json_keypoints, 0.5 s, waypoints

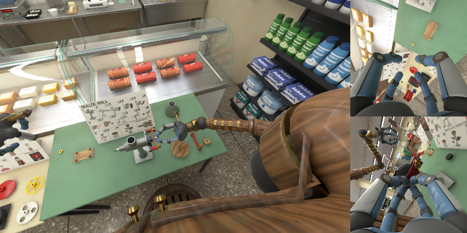R 458 -47 188, 0 100 0, -34 0 -94, 18, tips 0 -19 178, 18 1 179, 0 19 179, -19 -1 179. L 564 518 384, 37 21 -91, -35 -87 -34, 56, tips 0 38 179, 38 0 179, 0 -38 179, -38 0 179. Base. Camera 102 -23 901, 53 -19 -82, -34 -94 0
{"right": {"points": [458.0, -166.9, 188.4, 464.2, -46.9, 206.3, 451.1, -46.9, 170.6], "thumb": [0.0, -19.0, 178.4], "index": [18.5, 0.7, 178.9], "middle": [-0.3, 18.6, 178.7], "ring": [-19.0, -0.5, 178.9]}, "left": {"points": [520.6, 492.9, 493.1, 551.3, 484.9, 371.3, 577.6, 551.1, 397.2], "thumb": [0.0, 37.8, 178.6], "index": [37.5, 0.0, 179.0], "middle": [0.0, -37.6, 179.0], "ring": [-37.5, 0.0, 179.0]}, "base": [0.0, 0.0, 0.000]}

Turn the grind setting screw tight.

{"right": {"points": [457.5, -166.4, 188.5, 474.8, -46.4, 194.0, 439.2, -46.5, 183.3], "index": [17.4, 2.5, 178.3], "middle": [0.6, 18.3, 178.6], "ring": [-17.0, -0.1, 178.0]}, "left": {"points": [519.9, 493.5, 493.0, 550.9, 485.2, 371.3, 577.2, 551.7, 397.3], "thumb": [0.0, 37.7, 178.6], "index": [37.5, 0.0, 178.2], "middle": [0.0, -37.5, 178.3], "ring": [-37.5, 0.0, 178.3]}, "base": [0.1, 0.2, 0.001]}
